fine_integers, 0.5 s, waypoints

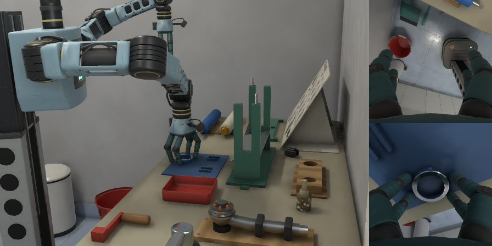R 431 -44 22, 0 0 -100, -74 -68 0, 58, tips 18 -37 131, 19 37 131, -19 37 131, -19 -37 131. L 402 406 316, 0 0 -100, 0 -100 0, 112, tips 19 66 131, 19 -66 131, -19 -66 131, -19 66 131. Base. Camera 357 -1327 485, 6 96 -26, 100 -7 -4
43096,-4352,2170,28743,-12644,-18,5753,1837,-3682,13095,1857,3691,13121,-1857,3675,13094,-1857,-3731,13094,40239,40569,31585,31393,12,-24,11170,1857,6609,13105,1857,-6611,13103,-1857,-6611,13103,-1857,6611,13103,0,0,0

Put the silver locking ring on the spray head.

43091,-4341,2189,28743,-12644,-18,4694,1837,-3118,13106,1857,3191,13121,-1857,3175,13094,-1857,-2647,13116,40238,40574,31589,31404,11,-8,11170,1857,6609,13105,1857,-6611,13103,-1857,-6611,13103,-1857,6611,13103,-14,-11,-2
